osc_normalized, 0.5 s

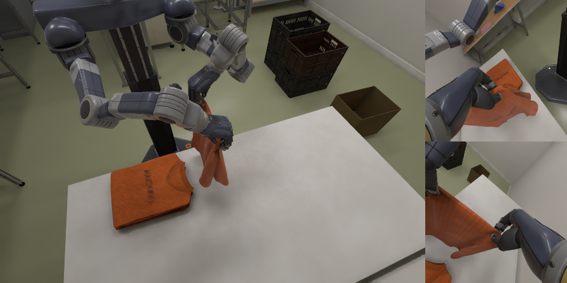R 596 91 1211, 0 0 -100, 14 99 0, 1, tips 16 44 122, 18 61 126, 5 59 126, -13 52 122, -28 54 110. L 398 130 1211, 0 0 -100, 14 99 1, 2, tips 16 -42 123, 16 -60 126, 4 -57 126, -13 -53 122, -28 -53 110. Base. Camera 933 -97 1748, -52 26 -81, 47 88 -1

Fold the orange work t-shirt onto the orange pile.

[0.000, -0.006, 0.000, 0.000, 0.000, 0.000, 1.00, 0.000, 0.000, 0.000, 0.000, 0.000, 0.000, 0.000, 0.000, 0.000, 0.000, 0.000, 0.000, 0.000, 0.000, 0.000, 0.000, -0.006, 0.001, 0.000, 0.000, 0.000, 1.00, 0.000, 0.000, 0.000, 0.000, 0.000, 0.000, 0.000, 0.000, 0.000, 0.000, 0.000, 0.000, 0.000, 0.000, 0.000, -0.051, -0.381, -0.001]
